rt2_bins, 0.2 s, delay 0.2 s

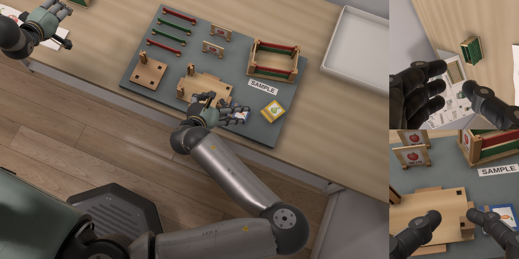R 585 -233 129, 79 0 -61, -1 -100 0, 26, tips 0 -23 145, 23 101 131, 0 21 147, -23 101 131. L 582 275 238, 75 21 -63, -66 33 -68, 17, tips 0 18 145, 23 -17 146, 0 -17 146, -23 -17 146. Base. Camera 181 -373 1235, 25 13 -96, 45 -89 0

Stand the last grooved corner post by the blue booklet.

0 134 163 134 127 157 129 201 128 128 128 128 128 128 128 128 128 128 128 128 128 128 128 128 128 128 221 128 128 128 128 128 128 128 128 128 128 128 128 128 128 128
